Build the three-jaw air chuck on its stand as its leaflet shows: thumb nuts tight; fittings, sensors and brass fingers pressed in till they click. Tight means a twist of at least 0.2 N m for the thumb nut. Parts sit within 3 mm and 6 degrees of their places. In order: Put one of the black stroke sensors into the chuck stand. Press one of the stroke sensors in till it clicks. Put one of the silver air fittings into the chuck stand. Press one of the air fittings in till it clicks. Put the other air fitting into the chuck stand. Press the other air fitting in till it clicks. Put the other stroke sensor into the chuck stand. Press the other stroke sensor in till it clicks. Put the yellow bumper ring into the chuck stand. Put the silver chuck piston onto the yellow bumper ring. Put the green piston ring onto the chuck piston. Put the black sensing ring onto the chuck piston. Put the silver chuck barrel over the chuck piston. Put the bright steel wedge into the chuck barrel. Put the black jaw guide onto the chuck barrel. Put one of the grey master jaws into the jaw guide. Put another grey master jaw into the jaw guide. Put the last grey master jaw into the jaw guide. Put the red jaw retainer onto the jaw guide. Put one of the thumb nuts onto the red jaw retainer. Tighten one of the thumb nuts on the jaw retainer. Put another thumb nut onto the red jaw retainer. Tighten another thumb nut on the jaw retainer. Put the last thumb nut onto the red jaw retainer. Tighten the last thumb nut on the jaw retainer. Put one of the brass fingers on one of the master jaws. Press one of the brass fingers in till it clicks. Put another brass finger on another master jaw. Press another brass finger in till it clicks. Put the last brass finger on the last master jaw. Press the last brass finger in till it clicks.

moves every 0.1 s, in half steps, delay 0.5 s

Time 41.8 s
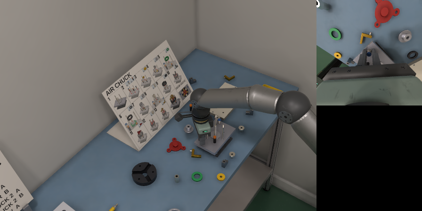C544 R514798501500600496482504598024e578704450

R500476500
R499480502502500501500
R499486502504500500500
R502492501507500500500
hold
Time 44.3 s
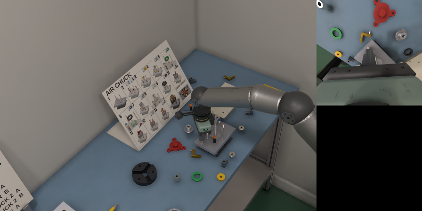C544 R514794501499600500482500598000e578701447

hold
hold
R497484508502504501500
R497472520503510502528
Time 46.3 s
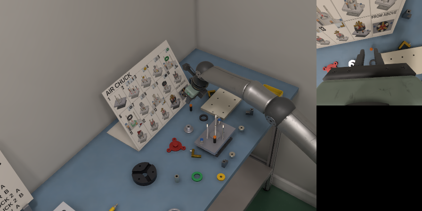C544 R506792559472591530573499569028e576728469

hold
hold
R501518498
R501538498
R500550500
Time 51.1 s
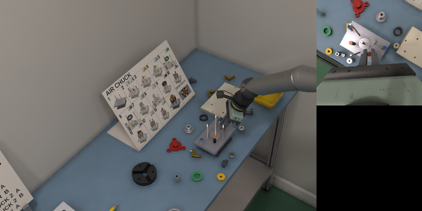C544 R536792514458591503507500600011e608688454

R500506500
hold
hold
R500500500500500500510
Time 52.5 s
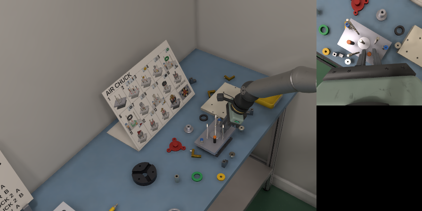C544 R536795514457590503507499600019e608688455

R503502499497500460500
R506504501495500455500
R504502500498500458500
R503504499498500468500
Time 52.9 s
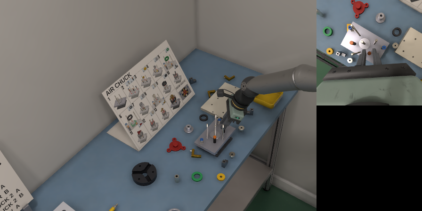C544 R536789514460591503507500600019e606687452

R503510499499500483500
R502514501
R502514501
R500518500
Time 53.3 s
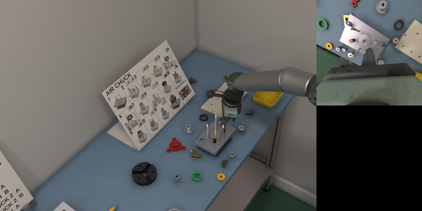C544 R537789514489599501507500600000e594692450

R500524500
R501528498
R500528500
hold
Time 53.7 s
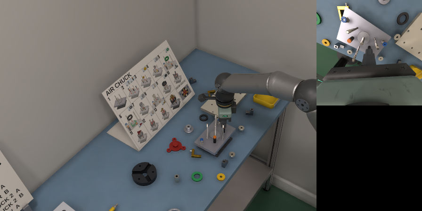C544 R538790514500600500507500600000e590694451

R501520498
R503510499
R502502501
R502496501
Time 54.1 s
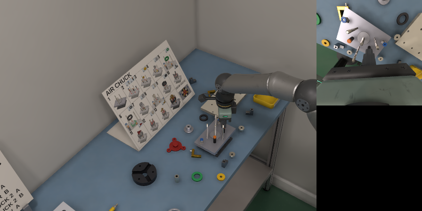C544 R537791514499600501507499600000e590694451

R500494500
R498496499500500500500
hold
R500500500
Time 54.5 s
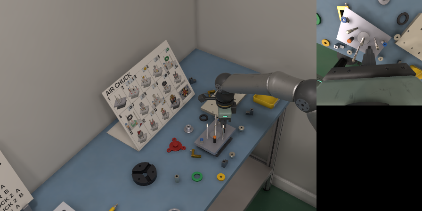C544 R538791514500600500507500600000e590694451

R500496500
R500478500
R500454500
R500426500
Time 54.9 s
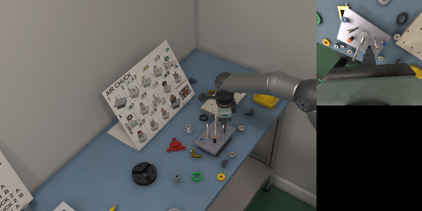C544 R538790514500600500507500600000e590694451

R499408497
R498418485500504500500
R495448466500510500540
R490492444500518500540e500480458
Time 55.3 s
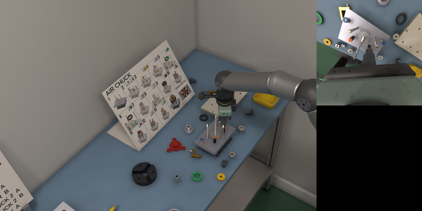C544 R538785514500600500507500600000e592693449

R488526424500524500540e496480453
R485548415500526500517
R486558413500526500500
R485562411498528499500
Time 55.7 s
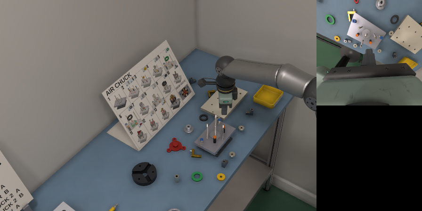C544 R537768510500600500511500599000e595687444

R485560411498528499500
R487558412500526500500
R487560414500526500500
R489568434500520500500
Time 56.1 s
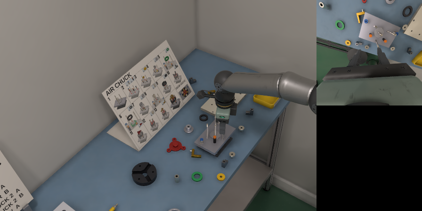C544 R534777492500600500530500596048e594683434

R493572458500512500500
R497558479
R500540493499502502500
R500520500
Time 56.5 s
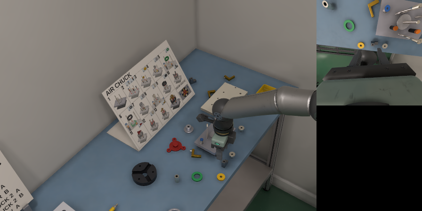C544 R531791472500600500549500587048e591683427

R500506500500500500500
R500500500
hold
R499502502
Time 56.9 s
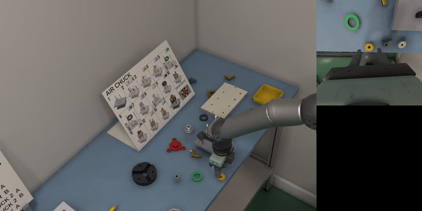C544 R530804466500600500554500584048e586686427

R500512500
R500524500
R500530500
R502528501
R502520501
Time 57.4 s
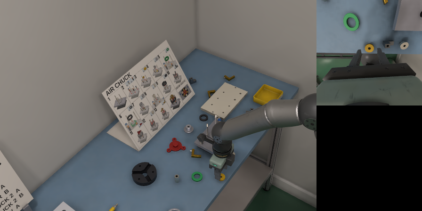C544 R530805466500600500554500584048e585686428

R500510500
R500504500
hold
R500500500500500500472
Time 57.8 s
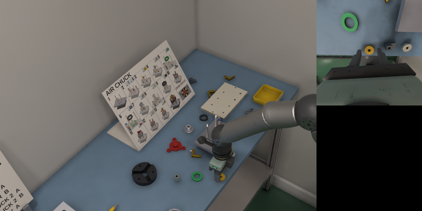C544 R530810466500600500554500584048e583689429

hold
hold
hold
R500496500
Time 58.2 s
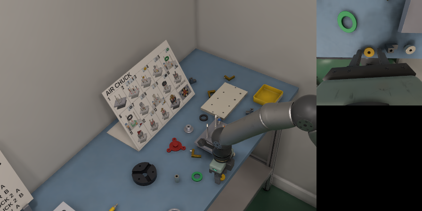C544 R530812467500600500554500584048e582689430

R499478502
R500454504
R500428514
R500408526
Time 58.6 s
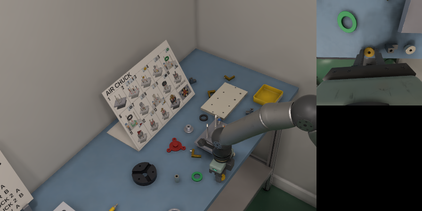C544 R530812467500600500554500584031e582689430

R498404541500504500500
R498410556
R498422572498504499500
R499432582498506499500
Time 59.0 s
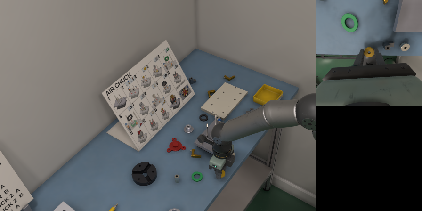C544 R530802468500600500554500584031e587686428

R496442589500508500500
R497448592502508501500
R498466591500506500500
R497490585500506500500
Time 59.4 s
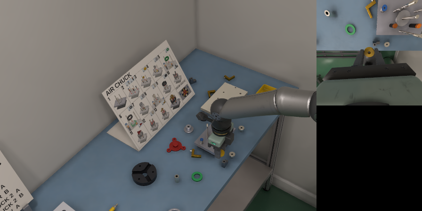C544 R530782480500600500557500582031e592683429

R498530564
R499558539502504501500e474530526
R500556519
R499540506
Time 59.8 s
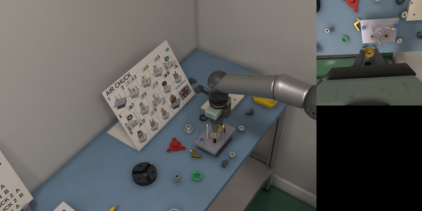C544 R529771500500600500561500579031e590688438

R499522502
hold
hold
hold
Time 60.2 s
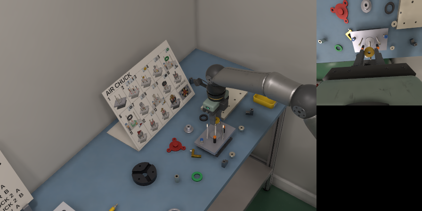C544 R529780510500600500563500577031e585694445

R501506498
R503512499498500499500
R502518501
R500522500
R500528500
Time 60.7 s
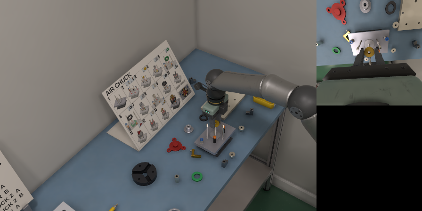C544 R529783511500600500563500577031e585695445

R500532500
R500536500
R500536500
R500532500
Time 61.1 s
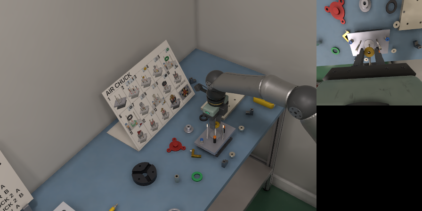C544 R529786511500600499563500577031e584696446

R500526500
R500518500
R500510500
hold
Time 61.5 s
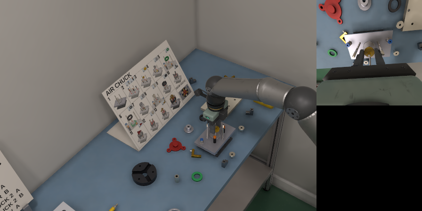C544 R529793510500600499563500577031e582698448

hold
R500500500500500500510
R500500500500500500508
hold
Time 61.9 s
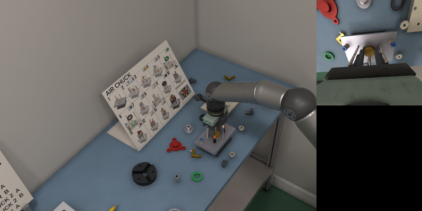C544 R529798510500600499563500577031e581700449

hold
R500498500
R500482500
R500460500
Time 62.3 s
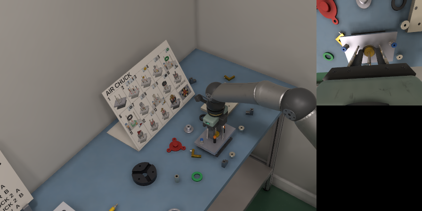C544 R529798510500600499563500577039e581700449

R500434500
R499416502
R499410502
R496414502500498500500
R488436509502498501500
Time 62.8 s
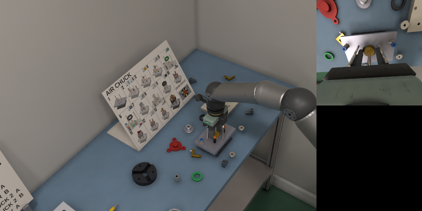C544 R529796510500600499563500577039e582698448

R477468518502498504500
R462510531504496505500
R450540539505494508500
R443558542506494509500
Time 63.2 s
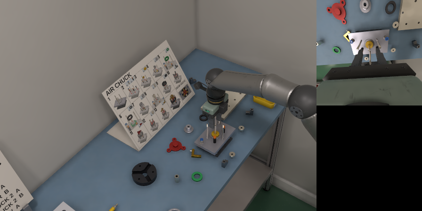C544 R529777511500600500563500578039e586694445

R442566544506494509500
R440568543506492509500
R441568546508494510500
R449562541508494510500
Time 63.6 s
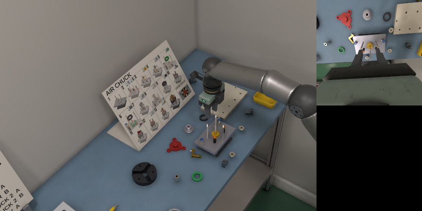C544 R522773516497600502561500579039e582700449

R454556535506494509500
R473544521
R488532509
R496514502
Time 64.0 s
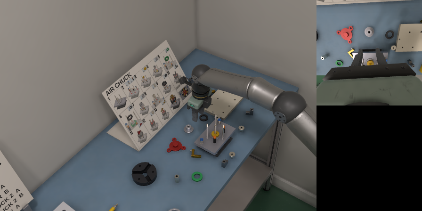C544 R509788526491599506557500582039e575715458

R500506500
hold
hold
R500516500
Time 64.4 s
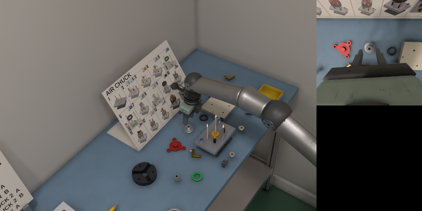C544 R501799532486599509554500584039e571726462

R500532500
R498540499501500503500
R500538500
R500526500
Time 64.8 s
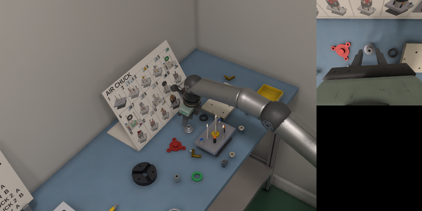C544 R501800532486599509554500584039e571726462

R500514500
hold
hold
R500500500500500500473
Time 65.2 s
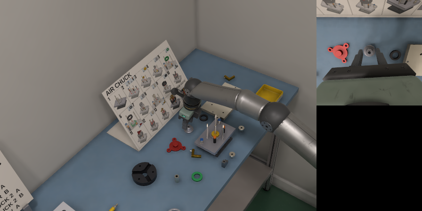C544 R501807532485598510554500584039e571727463

hold
hold
hold
R500498500
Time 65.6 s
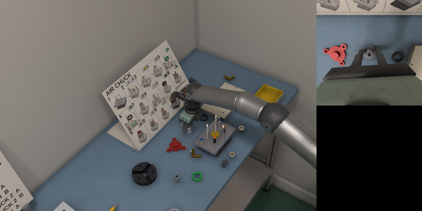C544 R501809532485598510554500584039e570728463

R500482500
R501458498
R509432494
R515414488500502500500
R523408482
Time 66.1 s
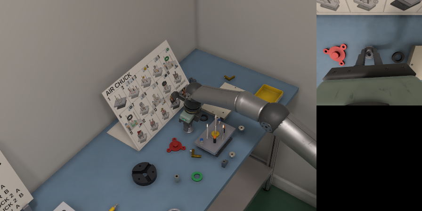C544 R501810532485598510554500584023e570728463

R532410475499504497500e522432464
R543416468499506497500e527426456
R549422462500506500500
R557432458500506500500
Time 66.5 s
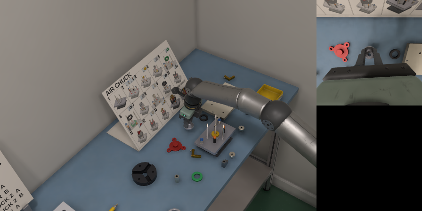C544 R502798531484598510554500584023e573720460

R560442453498508499500
R559466454498508499500
R554496463499506497500
R539530472499504497500
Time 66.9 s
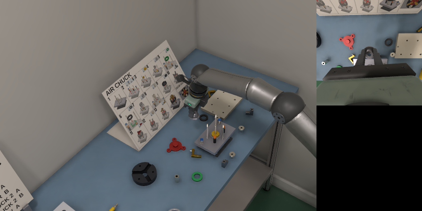C544 R510779525485598511557500582023e580703451

R522554480
R510552492
R504536498
R503516499
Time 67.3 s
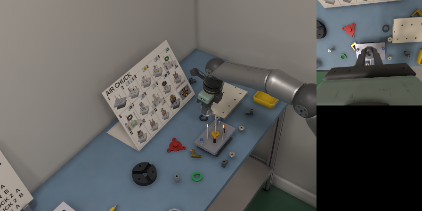C544 R523769515486598511562500579023e590689441

R500504500
hold
hold
R500506500501502503500
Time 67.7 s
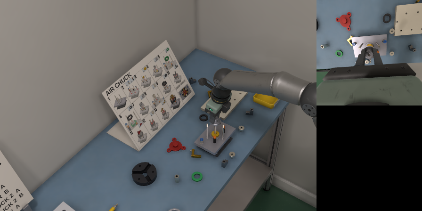C544 R528779511487598511563500578023e590689441

R500514500
R500520500
R500526500
R500532500
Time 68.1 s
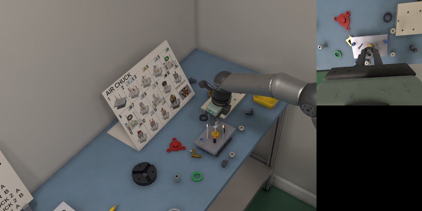C544 R528780511487598511563500578023e590689441

R500538500
R500538500
R500532500
R500522500
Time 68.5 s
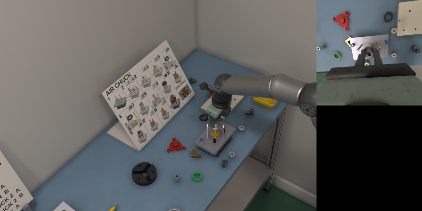C544 R528784511486598511564500577023e590690442

R500512500
hold
hold
R500500500500500500510
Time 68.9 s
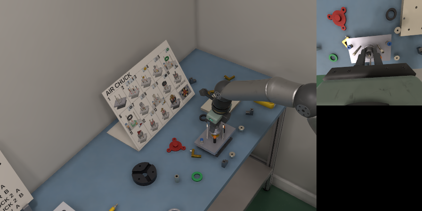C544 R528792511486598511563500577023e588692444

R500500500500500500508
hold
hold
R500496500
R500480500
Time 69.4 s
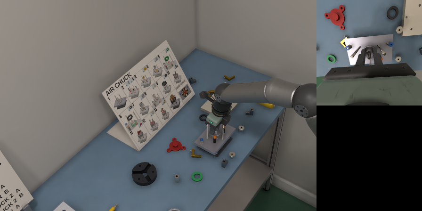C544 R528794511486598511563500577023e587692444

R500458500
R500432500
R500412500
R499404497
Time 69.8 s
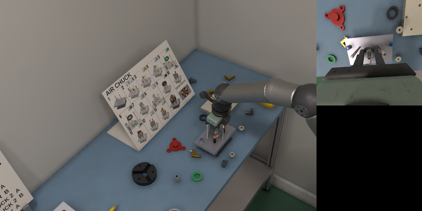C544 R528794511486598511563500577031e587692444

R497414493
R491442480498498499500
R482476465498494496528
R473518448497492493500
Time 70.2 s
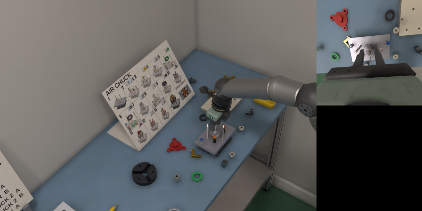C544 R528782511486598512564500577031e591688441

R468548438495492492500
R465562431495492492500
R466566429495490492500e464514482
R466568429495490492500
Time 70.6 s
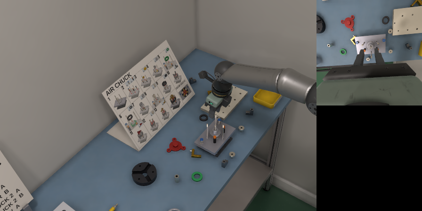C544 R526766508486598511563500578031e593685437

R465568431495490492500
R465568431495490492500
R467566432495492492500
R469560436496492495500
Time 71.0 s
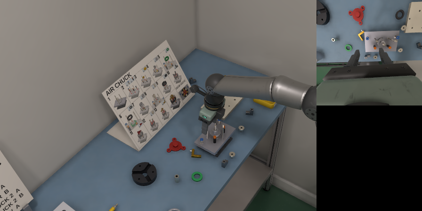C544 R519777494491599507557499582059e587687433

R474552446496492495500
R485542467
R494532487498498499500
R498518496
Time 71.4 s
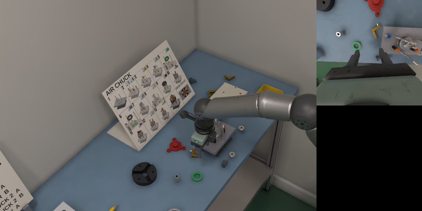C544 R511792478497600503551499586059e578693431

hold
R500500500
hold
R500502500
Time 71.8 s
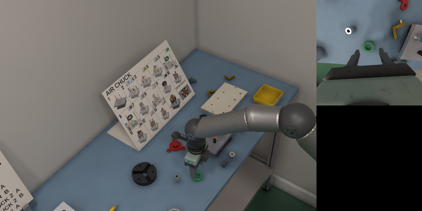C544 R507803469500600501547499588059e573697430

R500514500
R502526501
R502530501
R500526500
R500518500
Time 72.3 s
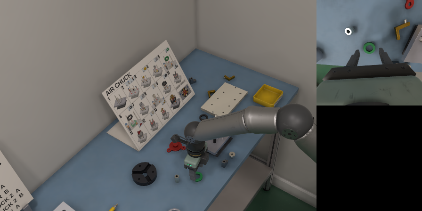C544 R506805469500600500547500588059e573697430

R500510500
R500504500
hold
R500500500500500500472
